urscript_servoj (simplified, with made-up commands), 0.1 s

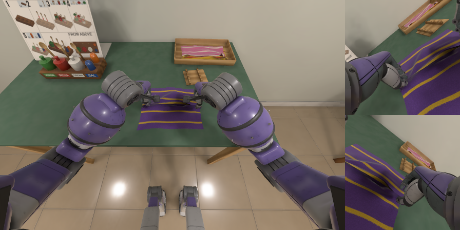R joints 48 25 -34 129 8 -100 44, 461 -107 43, 3 0 -100, 100 -3 3, 25, tips 15 27 124, 21 67 125, 4 67 125, -13 67 122. L joints 50 27 -35 128 12 -97 42, 468 106 43, 3 0 -100, -100 3 -3, 0, tips 15 -33 124, 21 -47 124, 4 -46 125, -13 -47 122. Torso joints 408. Base. Head 0 60. Camera 161 0 451, 50 0 -87, 0 -100 0
right: servoj([0.8394, 0.4389, -0.5997, 2.2482, 0.1433, -1.7393, 0.7604])
right: rq_move(188)
right: set_thumb([0.015, 0.027, 0.124])
right: set_index([0.021, 0.067, 0.125])
right: set_middle([0.004, 0.067, 0.125])
right: set_ring([-0.013, 0.067, 0.122])
left: servoj([0.8715, 0.4756, -0.6166, 2.2268, 0.2074, -1.6922, 0.7378])
left: rq_move(255)
left: set_thumb([0.015, -0.033, 0.124])
left: set_index([0.021, -0.047, 0.124])
left: set_middle([0.004, -0.046, 0.125])
left: set_ring([-0.013, -0.047, 0.122])
set_torso([0.408])
set_base([0.000, 0.000, 0.0000])
set_head([-0.0004, 1.0479])

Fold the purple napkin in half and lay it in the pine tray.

right: servoj([0.8394, 0.4388, -0.6001, 2.2474, 0.1428, -1.7390, 0.7603])
right: rq_move(172)
right: set_thumb([0.015, 0.022, 0.124])
right: set_index([0.021, 0.072, 0.125])
right: set_middle([0.004, 0.072, 0.125])
right: set_ring([-0.013, 0.072, 0.122])
left: set_thumb([0.015, -0.035, 0.124])
left: set_index([0.021, -0.048, 0.125])
left: set_middle([0.004, -0.047, 0.126])
left: set_ring([-0.013, -0.048, 0.122])
